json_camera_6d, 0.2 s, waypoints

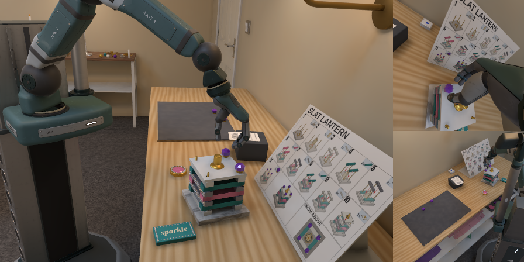R 87 24 874, -24 87 43, 93 33 -16, 34, tips 15 22 125, 21 71 125, 4 71 125. Base. Camera 545, 5 -92 -39
{"arm": {"position": [0.087, 0.024, 0.874], "rotation": [0.279, -0.359, 0.891, 0.930, 0.332, -0.157], "gripper": 0.034, "thumb": [0.015, 0.022, 0.125], "index": [0.021, 0.071, 0.125], "middle": [0.004, 0.071, 0.125]}, "base": [0.000, 0.000, 0.000]}

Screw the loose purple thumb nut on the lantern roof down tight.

{"arm": {"position": [0.086, 0.031, 0.880], "rotation": [0.046, -0.264, 0.963, 0.984, 0.176, 0.002], "gripper": 0.034, "thumb": [0.015, 0.023, 0.125], "index": [0.021, 0.071, 0.125], "middle": [0.004, 0.071, 0.125]}, "base": [0.000, 0.000, 0.000]}
